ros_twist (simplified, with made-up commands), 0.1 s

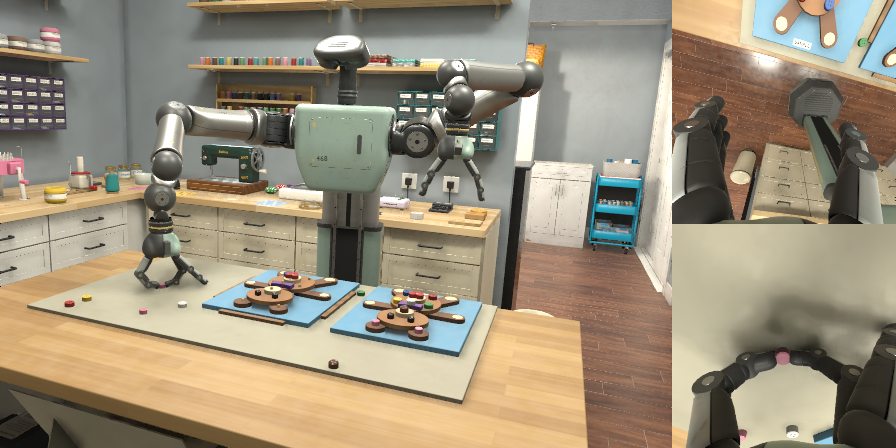R 603 -350 868, 1 1 -100, -70 72 0, 11, tips 0 -16 128, 23 103 129, 0 12 130, -23 103 129. L 372 351 1133, 0 0 -100, 0 -100 0, 126, tips 0 76 145, 23 -74 147, 0 -74 147, -23 -74 147. Base. Camera 1864 349 1324, -96 -20 -19, -21 98 4

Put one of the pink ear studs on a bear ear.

right_twist: {linear: {x: 0.002, y: 0.003, z: 0.100}, angular: {x: 0.00, y: 0.00, z: 0.00}}
right_gripper: {position: 0.000}
right_thumb: {thumb_x: 0.000, thumb_y: 0.000, thumb_z: 0.000}
right_index: {index_x: 0.000, index_y: 0.000, index_z: 0.000}
right_middle: {middle_x: 0.000, middle_y: 0.000, middle_z: 0.000}
right_ring: {ring_x: 0.000, ring_y: 0.000, ring_z: 0.000}
left_twist: {linear: {x: 0.000, y: 0.000, z: 0.000}, angular: {x: 0.00, y: 0.00, z: 0.00}}
left_gripper: {position: 0.126}
left_thumb: {thumb_x: 0.000, thumb_y: 0.000, thumb_z: 0.000}
left_index: {index_x: 0.000, index_y: 0.000, index_z: 0.000}
left_middle: {middle_x: 0.000, middle_y: 0.000, middle_z: 0.000}
left_ring: {ring_x: 0.000, ring_y: 0.000, ring_z: 0.000}
cmd_vel: {linear: {x: 0.000, y: 0.000}, angular: {z: 0.00}}
